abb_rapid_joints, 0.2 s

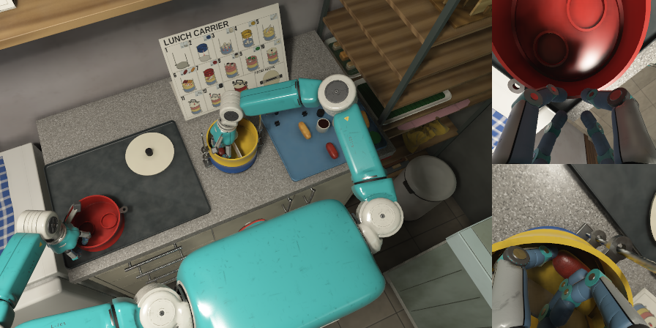R joints 104 33 -99 85 116 -58 61, 477 -16 80, 0 24 -97, 100 5 1, 60, tips 0 -33 122, -17 0 79, 0 40 125, 11 0 102. L joints 112 108 -124 119 -80 70 -64, 334 479 83, 1 -2 -100, 2 -100 2, 27, tips 0 20 123, 20 0 123, 0 -21 123, -21 0 123. Torso joints 467. Base. Camera -93 126 1156, 40 -17 -90, -38 -93 0
T_ROB_R: MoveAbsJ [104.0,32.9,-98.7,85.3,116.1,-57.6,61.5], vmax, fine, tool0;
T_ROB_R: g_MoveTo 60.1;
T_ROB_R: Set_thumb [0.0,-33.3,122.5];
T_ROB_R: Set_index [-17.1,0.0,78.6];
T_ROB_R: Set_middle [0.0,40.2,124.6];
T_ROB_R: Set_ring [10.7,0.0,102.0];
T_ROB_L: MoveAbsJ [112.5,107.6,-124.3,118.9,-79.6,69.8,-63.6], vmax, fine, tool0;
T_ROB_L: g_MoveTo 27.4;
T_ROB_L: Set_thumb [0.0,20.3,122.7];
T_ROB_L: Set_index [20.1,0.0,122.7];
T_ROB_L: Set_middle [0.0,-20.5,122.7];
T_ROB_L: Set_ring [-20.6,0.0,122.8];
Set_torso [467.4];
Set_base [0.0,0.0,0.0];

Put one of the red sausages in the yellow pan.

T_ROB_R: MoveAbsJ [104.2,32.9,-99.1,85.2,116.5,-57.3,61.2], vmax, fine, tool0;
T_ROB_R: g_MoveTo 45.4;
T_ROB_R: Set_thumb [0.0,-31.2,122.1];
T_ROB_R: Set_index [-17.5,0.0,79.5];
T_ROB_R: Set_middle [0.0,37.0,123.6];
T_ROB_R: Set_ring [14.1,0.0,98.6];
T_ROB_L: MoveAbsJ [112.4,107.5,-124.4,118.8,-79.7,69.7,-63.6], vmax, fine, tool0;
T_ROB_L: Set_thumb [0.0,20.1,122.6];
T_ROB_L: Set_index [20.6,0.0,122.7];
T_ROB_L: Set_middle [0.0,-20.3,122.6];
T_ROB_L: Set_ring [-20.8,0.0,122.8];
